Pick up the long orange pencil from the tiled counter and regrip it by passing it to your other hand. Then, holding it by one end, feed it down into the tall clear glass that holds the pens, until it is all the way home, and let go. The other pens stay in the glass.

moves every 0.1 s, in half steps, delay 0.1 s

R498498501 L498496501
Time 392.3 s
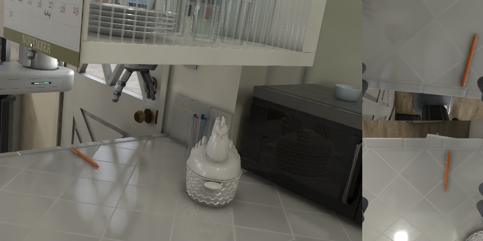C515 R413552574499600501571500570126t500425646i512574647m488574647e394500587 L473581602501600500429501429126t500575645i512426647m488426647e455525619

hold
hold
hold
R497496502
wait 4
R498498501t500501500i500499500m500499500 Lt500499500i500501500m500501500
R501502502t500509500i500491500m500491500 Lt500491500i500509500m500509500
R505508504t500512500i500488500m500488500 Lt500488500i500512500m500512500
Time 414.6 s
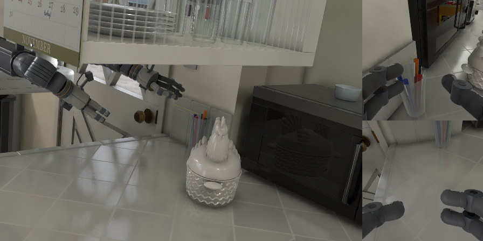C515 R449593576559554560565513425037t500472629i512527630m488527631e396558557 L506578621592532477472511404045t500531646i512470647m488470647e431557651

done
